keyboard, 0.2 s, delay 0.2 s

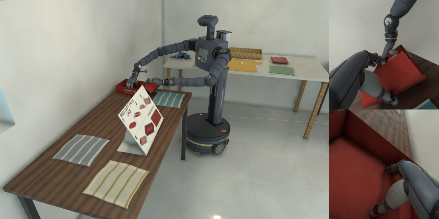R -301 908 1946, -2 100 -3, -48 -4 -88, 96, tips 15 -13 122, 21 101 126, 4 106 125, -12 107 122, -28 103 103. L -125 841 1874, -59 76 26, 70 65 -31, 96, tips 15 10 124, 21 -103 125, 4 -104 125, -13 -104 121, -28 -102 103. Base. Camera 1703, -1 50 87, 100 1 0

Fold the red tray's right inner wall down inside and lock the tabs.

L> a7 f1 w3 x8 thumb 0 -5 1 index 0 4 1 ring 0 3 0 little 0 3 2
